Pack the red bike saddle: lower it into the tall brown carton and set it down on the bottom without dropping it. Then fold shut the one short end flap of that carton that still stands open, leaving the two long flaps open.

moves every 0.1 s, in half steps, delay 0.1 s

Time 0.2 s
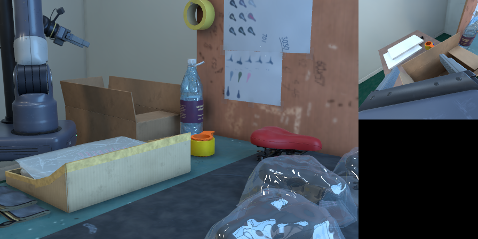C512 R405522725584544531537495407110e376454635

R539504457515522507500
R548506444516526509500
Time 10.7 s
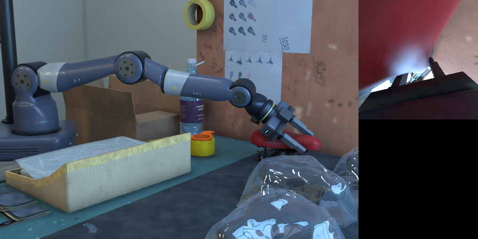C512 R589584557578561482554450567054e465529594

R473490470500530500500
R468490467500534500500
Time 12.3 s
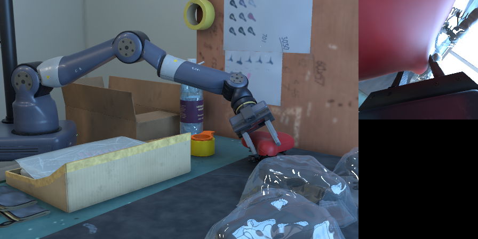C512 R555583536523560424585450486054e464517601

R447498498500536500500
R447498500500536502500
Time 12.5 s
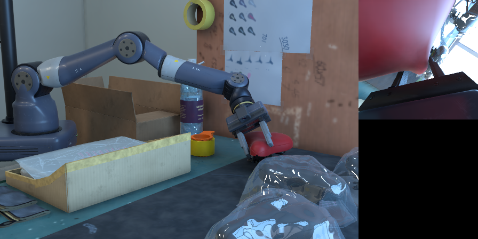C512 R549582536512561421583450474054e464518601

R449498502500536502500
R450498504500538500500
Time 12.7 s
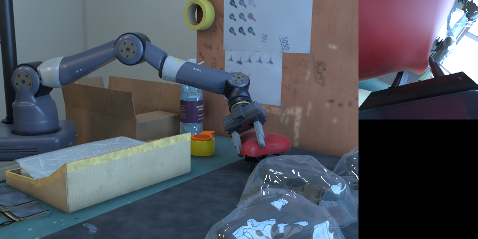C512 R544582536501560420579450464054e465519602

R450500506500538500500
R451502509500536500500
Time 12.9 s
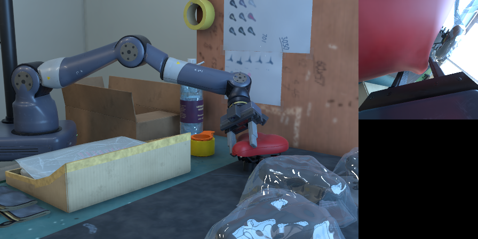C512 R539583536490560421572450453053e465521602

R459504510500530502500
R465506511500526502500
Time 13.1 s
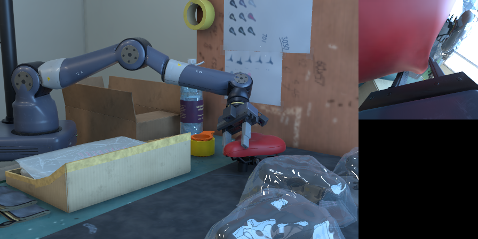C512 R535583537481560423566450445053e466523602

R474508509500520502500
R481510504500512502500
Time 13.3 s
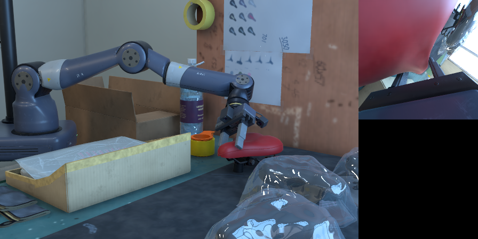C512 R532584538475560424562449440053e467526602

R489506502502506502500
hold
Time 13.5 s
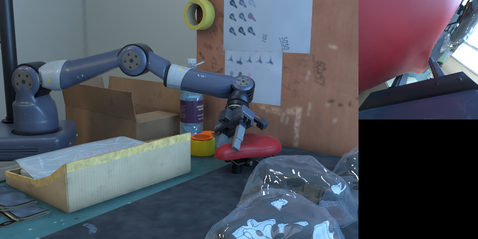C512 R531585538473560425560450438053e467527602

hold
R496502501500500500540
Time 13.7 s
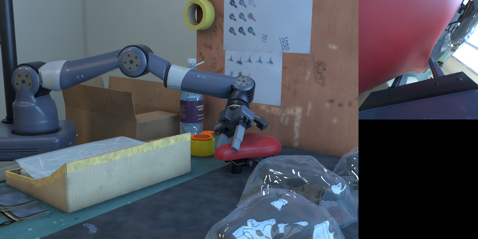C512 R531585538473560425560450438053e467527602

R496502501500500500540
R498500500502498500540
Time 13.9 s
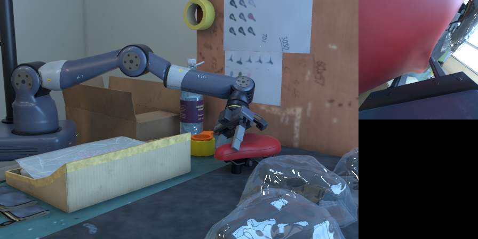C512 R530585539473560425560450438066e467527602

R500496500502498500534
R498498500500500500500
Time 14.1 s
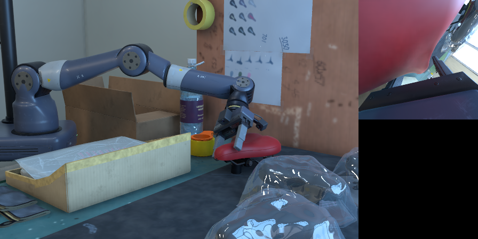C512 R531585538473561425560450438084e467527602

hold
hold
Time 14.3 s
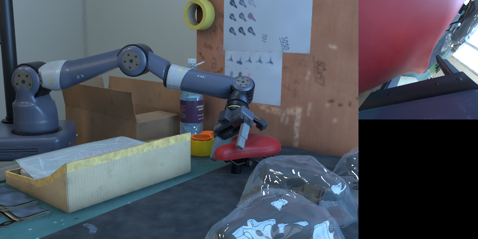C512 R530585538473560425560450438100e467527602

hold
hold
R500498500507498497500
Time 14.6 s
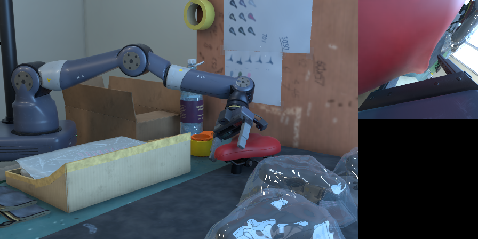C512 R530585538473560425560450438100e467527602

R500498500514496493500
R498496500520496490500
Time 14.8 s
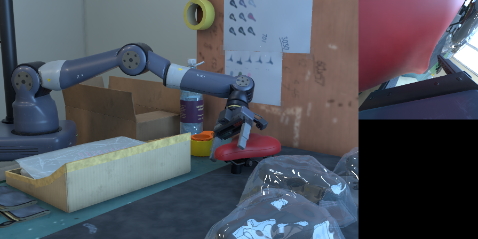C512 R531586539475564428560452436100e466524601

R500496500525494487500
R500496498530494484500
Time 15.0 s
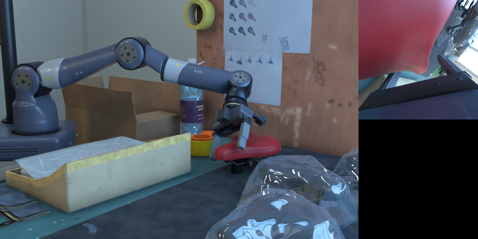C512 R531585538480572434559455433100e464519599

R500498500532492484500
R500498500532492484500
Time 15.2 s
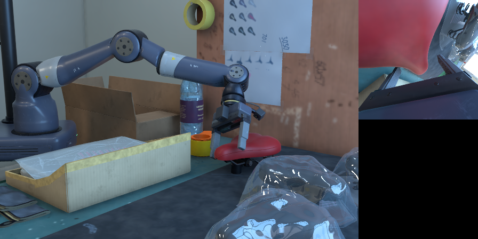C512 R531585538486580442559460430100e462514597

R502498502532492484500
R502498500532494484500
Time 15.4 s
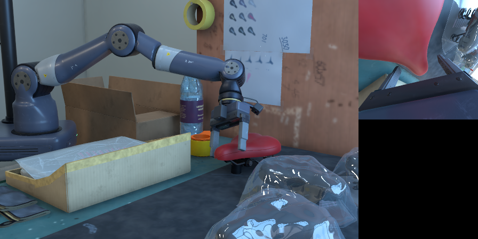C512 R531585538492587452559465427100e459510594

R502498502532494482500
R502498502532492482500
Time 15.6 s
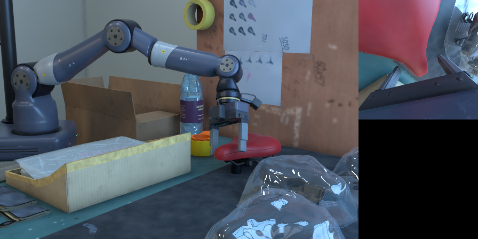C512 R532585539498593462559470425100e457507591

R502498502532492484500
R504498503532492484500
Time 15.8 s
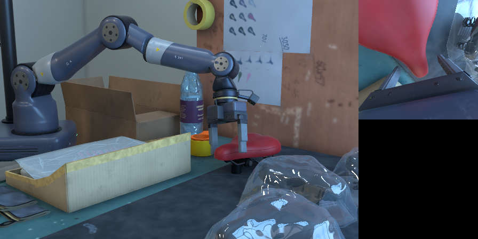C512 R532585539505596474559476423100e455506588

R504496503532492484500
R502496502532492484500
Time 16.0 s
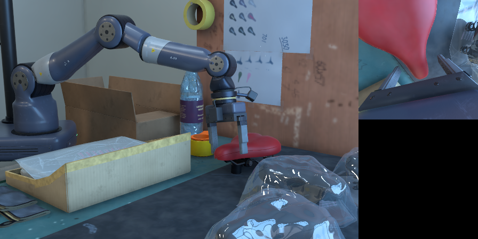C512 R533585539511598485560482422100e453505585

R501498504532492484500
R499498504532492484500
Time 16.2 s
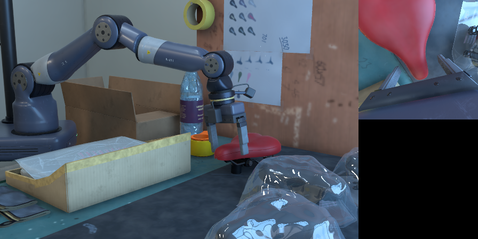C512 R533585539517599498562488422100e452506582

R500496502532494484500
R502496502528494483500
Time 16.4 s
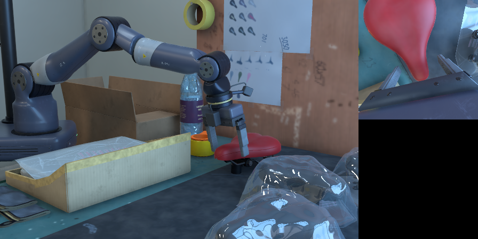C512 R533585540522597510563493423100e450508578

R501498504525494487500
R500496502520496490500
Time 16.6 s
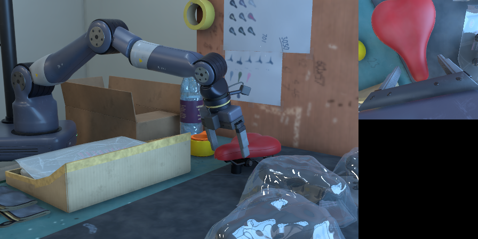C512 R534585540527594520565498424100e449510575

R498498502514496493500
R498498502
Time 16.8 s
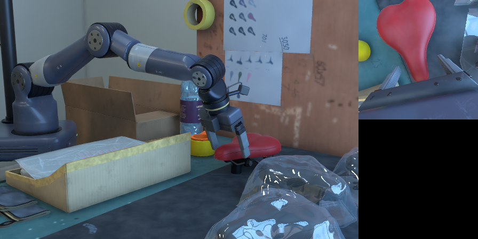C512 R534585540529592525566500425100e449511573

hold
hold
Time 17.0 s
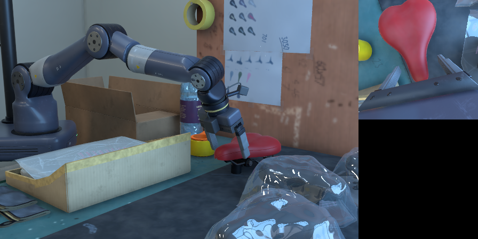C512 R534585540529592526566500425100e449512573

hold
R505514507
R511532515500502500500
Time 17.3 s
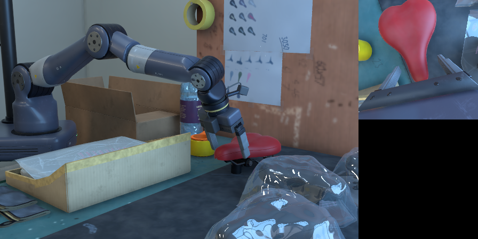C512 R534585540529592526566500425100e449512573

R517542518
R517540518
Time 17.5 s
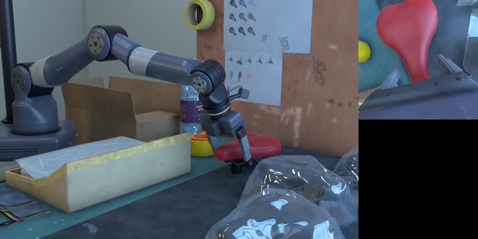C512 R535590542529592526566500424100e451515574

R515534515
R510528512
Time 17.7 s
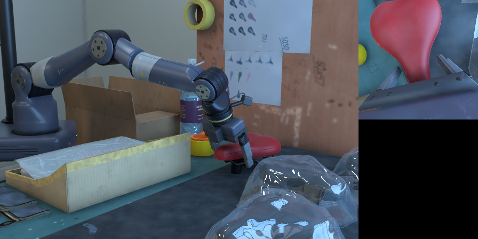C512 R537594544529592526566500424100e452518574

R504516509
R501504504
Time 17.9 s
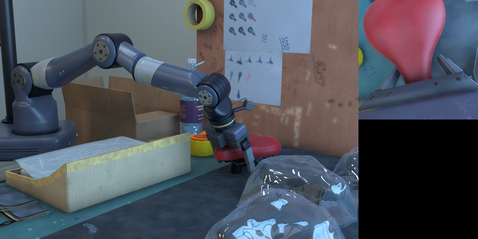C512 R538597545529592526565500424100e453519575

hold
R498498500500500500460
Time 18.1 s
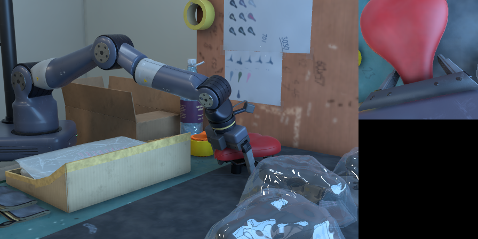C512 R539597545529592526565500424100e453519575

R498498502500500500460
R498498502500500500460
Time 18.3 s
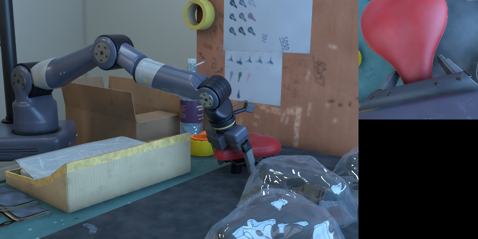C512 R539597545529592526565500424094e453519575

R498496502500500500460
R498498500500500500460
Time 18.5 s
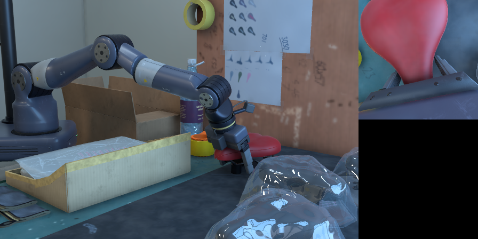C512 R539597545529592526565501424076e453519575

R498498500500500498460
R500498500500500498490
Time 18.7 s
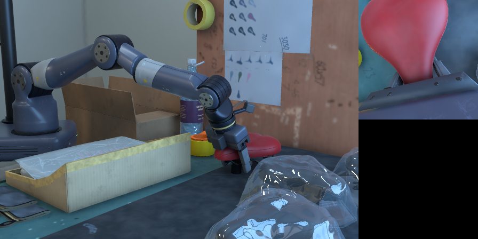C512 R539597545529592526565501424068e453519575

R500498500500500500490
R498498500498500500490
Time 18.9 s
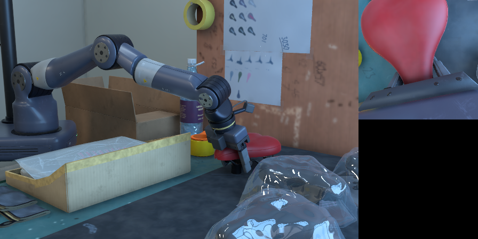C512 R539597545529592526566501424067e453520574

hold
hold
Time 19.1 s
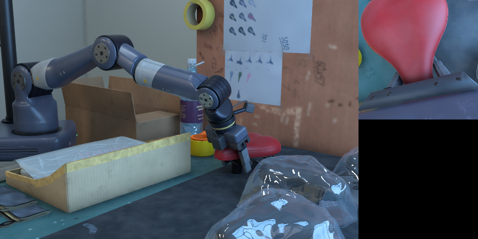C512 R539597545529592526566500424067e453519575

hold
hold
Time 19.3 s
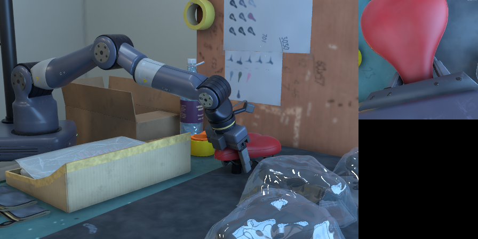C512 R539597545529592526566500424067e453519575

R500494500
R500482500e500484500
R500464500e500464500
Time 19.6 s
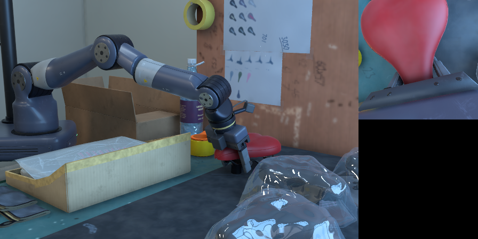C512 R539596545529592526566500424067e453518575

R498448502e500452500
R498440502e498450502
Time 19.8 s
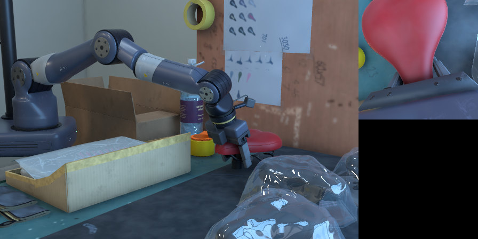C512 R539591545529592525565500424067e453513575

R498442502502500498500e498454500
R498452500e498458498
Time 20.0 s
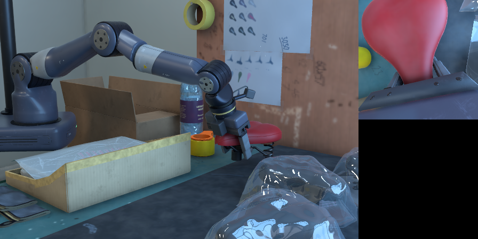C512 R539585545529592525565500424067e453508575

R498454500e500458500
R500452502e500456500
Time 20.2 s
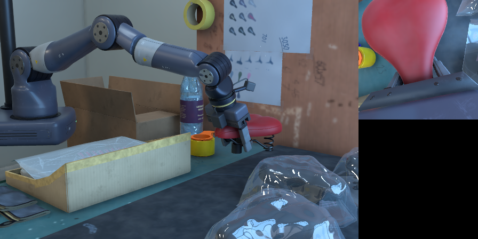C512 R539581545529592526565500424067e453503575

R500456502e500456500
R498470502e500464500
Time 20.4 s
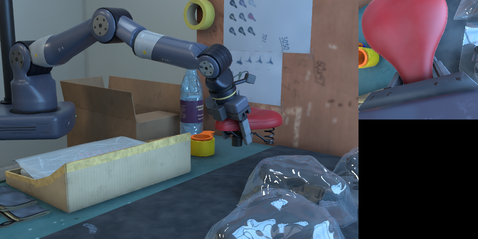C512 R539576545529592526565500424067e453498575

R498486502
hold
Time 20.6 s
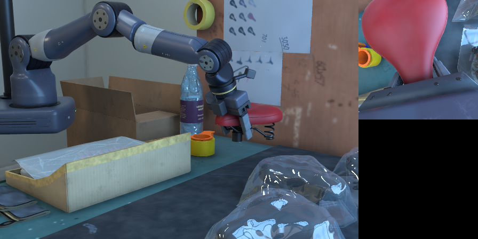C512 R539575545529592526565500424067e453496575

hold
hold
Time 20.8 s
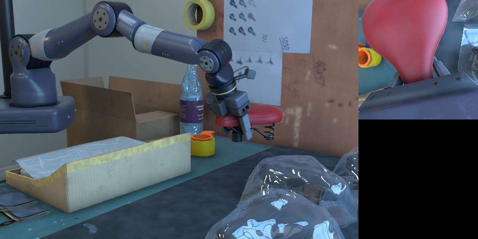C512 R539575545529592526565501424067e453497575

hold
R490476508500498498500
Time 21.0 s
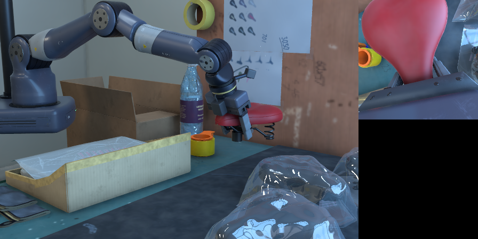C512 R539575545529592526565500424067e453497575

R482456521500494498500
R468436536500490498500
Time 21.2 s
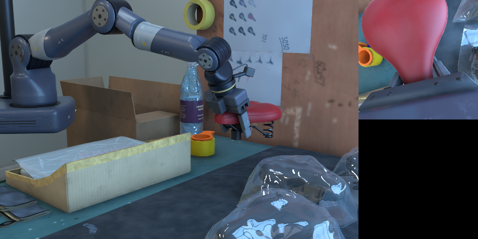C512 R537571547529592526567500426067e452491576

R455434550502484498500
R443436562502480498500
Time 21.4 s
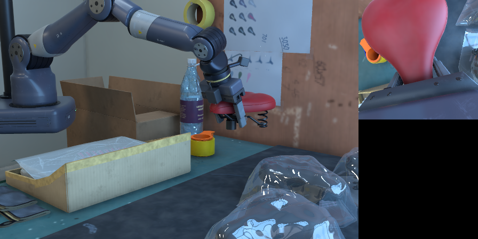C512 R533564552528592528571500430067e448481579

R434448573500478500500
R429458580500476500500
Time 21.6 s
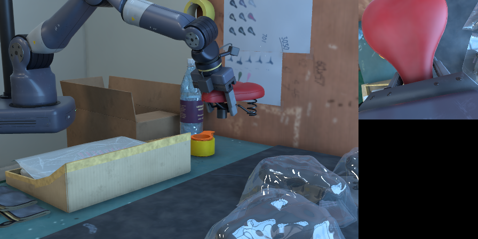C512 R526558559526592530576499436067e444470583

R427468581502474500500
R424474583502474500500
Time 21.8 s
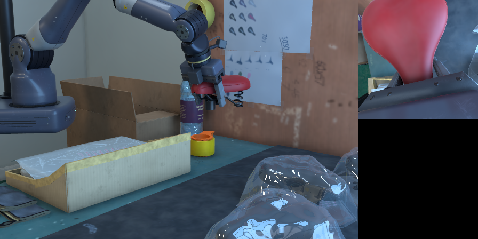C512 R518555568523592532582499443067e439462588

R425476581502474500500
R424476583502474500500
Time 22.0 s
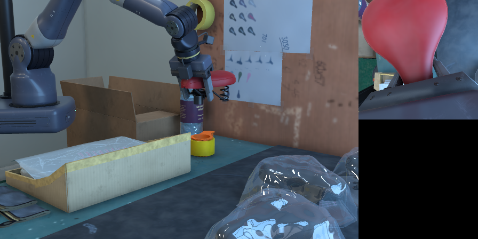C512 R510553576520592534587499451067e434455592

R424476583502474500500
R426478583502474500500
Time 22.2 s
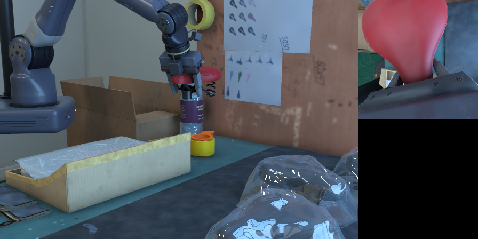C512 R502551585516592536592499460067e429449597

R426478583502474500500
R428480584502474500500
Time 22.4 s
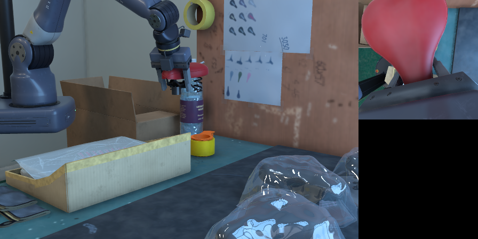C512 R495548594513592537595499469067e424445602

R429480588502472500500
R433482589502474500500
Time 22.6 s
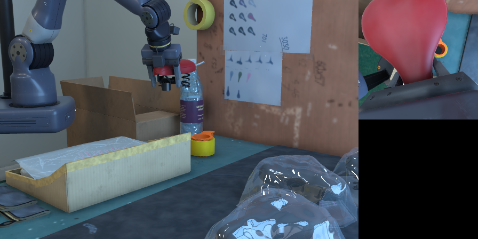C512 R487547603509592538598499479067e419441607

R435484589502474500500
R437486591502474500500
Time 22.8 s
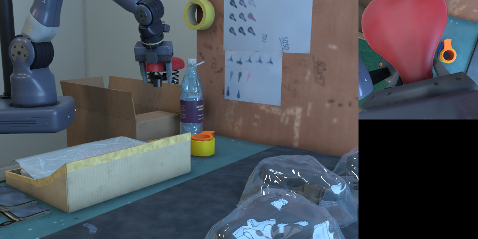C512 R480545612505592538599499488067e413438611

R439486592502472500500
R441488592502472500500
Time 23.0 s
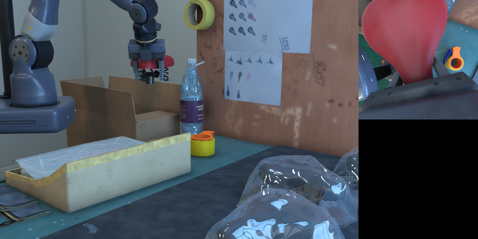C512 R473544622502592538600499498067e408435616

R443490593504474501500
R444492595504474501500
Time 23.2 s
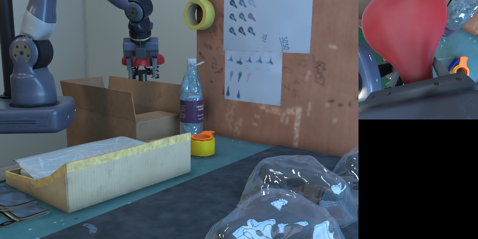C512 R467543632498592539600499508067e404434619

R449494594502474500500
R451494594502474500500
